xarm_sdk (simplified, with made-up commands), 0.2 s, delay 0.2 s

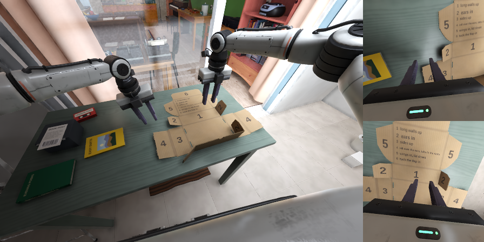R 587 -250 907, 0 0 -100, 11 -99 0, 38. L 552 50 875, 3 -19 -98, 11 -98 19, 40. Base. Head -12 49. Camera 146 -16 1297, 65 -14 -75, -21 -98 0
right.set_servo_cartesian([586.8, -249.9, 906.8, -179.9, 0.0, 6.4])
right.set_gripper_position(253)
left.set_servo_cartesian([551.8, 49.5, 874.8, 168.9, -0.5, 6.5])
left.set_gripper_position(266)
base.move(0.0, 0.0, 0.0)
head.move(-12.0, 48.6)

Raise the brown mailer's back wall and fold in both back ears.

right.set_servo_cartesian([596.0, -336.8, 906.7, -179.9, 0.2, 6.5])
right.set_gripper_position(302)
left.set_servo_cartesian([546.4, 78.3, 871.4, 161.9, -0.2, 6.5])
base.move(0.0, -0.2, 0.0)
head.move(-12.1, 48.6)
